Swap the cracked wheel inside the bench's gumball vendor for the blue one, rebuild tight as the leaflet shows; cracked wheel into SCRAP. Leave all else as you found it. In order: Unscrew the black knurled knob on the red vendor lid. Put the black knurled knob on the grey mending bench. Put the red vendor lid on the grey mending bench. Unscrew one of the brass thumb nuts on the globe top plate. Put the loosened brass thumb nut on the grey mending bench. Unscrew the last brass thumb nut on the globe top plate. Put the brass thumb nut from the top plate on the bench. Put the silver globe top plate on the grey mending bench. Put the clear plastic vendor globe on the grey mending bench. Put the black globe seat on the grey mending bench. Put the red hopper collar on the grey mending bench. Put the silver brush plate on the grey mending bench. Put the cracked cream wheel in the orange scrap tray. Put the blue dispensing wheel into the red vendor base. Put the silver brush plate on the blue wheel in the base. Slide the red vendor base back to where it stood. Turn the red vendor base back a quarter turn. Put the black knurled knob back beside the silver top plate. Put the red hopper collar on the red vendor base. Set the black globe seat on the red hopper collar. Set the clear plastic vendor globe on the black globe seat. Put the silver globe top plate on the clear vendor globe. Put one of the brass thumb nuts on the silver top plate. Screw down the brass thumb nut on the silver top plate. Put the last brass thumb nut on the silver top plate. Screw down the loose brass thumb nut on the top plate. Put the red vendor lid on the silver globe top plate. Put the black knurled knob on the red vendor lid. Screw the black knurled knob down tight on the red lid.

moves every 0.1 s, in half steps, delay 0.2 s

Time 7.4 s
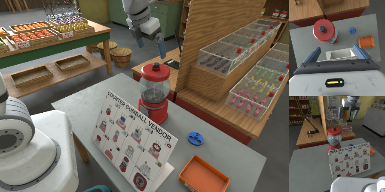C539 R504557394531591526564500423110e418472323

hold
hold
hold
hold
hold
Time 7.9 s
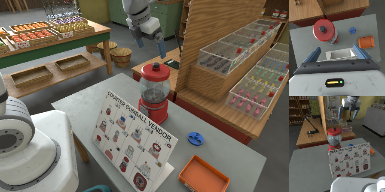C539 R504557394532591526564500423110e419472323

R501500502500500500460
R501504507497496503460
R503508519495492507460
R509518535489486512460
R512524551485478516460
R515532566480470520466
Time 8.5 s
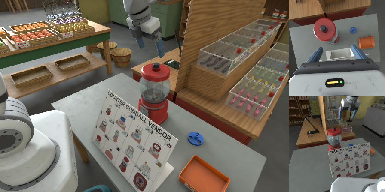C539 R504557396529592525566500425091e421472325

R517536575476468521500
R519544578474470519500
R519548578477476517500
R517548569483484511500
R515542558488492508500
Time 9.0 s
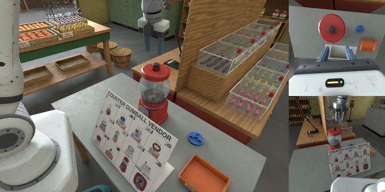C539 R508566413507599510583500444048e441480346

R512530539493496504500
R508520525
R502508512500500500500
R500502503
hold
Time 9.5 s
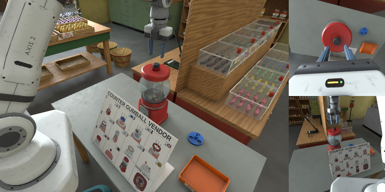C539 R512576427500600500587500451048e452491362

hold
hold
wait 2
R499500498 B501500500
R495500497 B503500500
R490500495 B505500500
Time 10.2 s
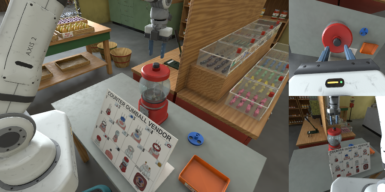C539 R512576428500600500587500451048e452492362

R485500495 B507500500
R481498493 B510500500
R478498490 B512500500
R477500488 B513500500
R474500488 B514500500
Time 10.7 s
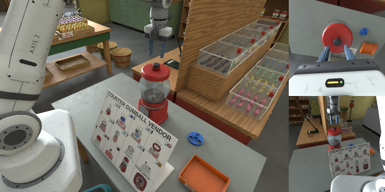C539 R512576428500600500587500451048e453490362

R471498488 B515500500
R471500488 B515500500
R474500488 B515500500
R475498490 B514500500
R478498490 B512500500
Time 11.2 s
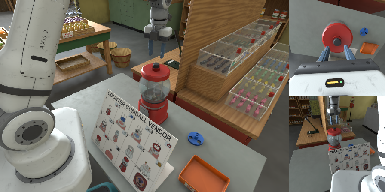C539 R512576428500600500587500451048e455486361

R482498491 B510500500
R486500493 B508500500
R490500495 B506500500
hold
R497498500
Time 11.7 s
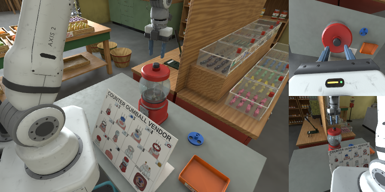C539 R512576428500600500587500451048e458484361

hold
hold
hold
hold
R500508500500498500500
